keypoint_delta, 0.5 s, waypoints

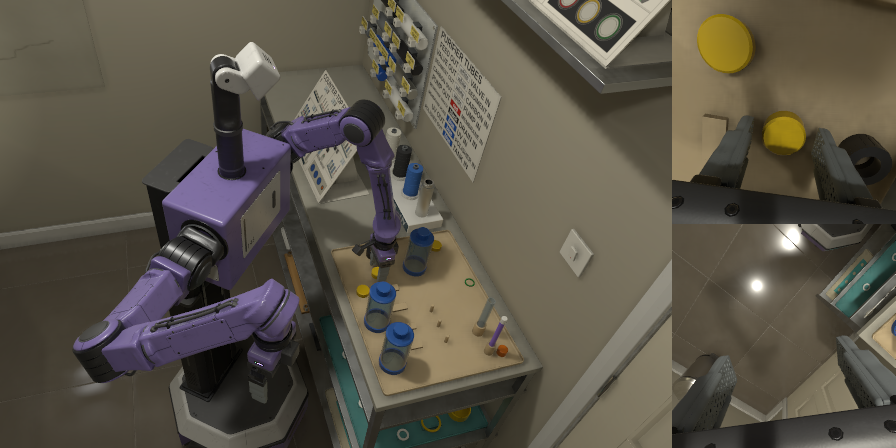R -52 966 540, 0 100 0, 40 0 92, 94. L 225 1338 1113, 0 100 0, -28 0 96, 56. Base. Camera 1366, 5 72 70, 100 -7 0

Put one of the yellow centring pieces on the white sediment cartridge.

L500509500513501461489501538 B500500500
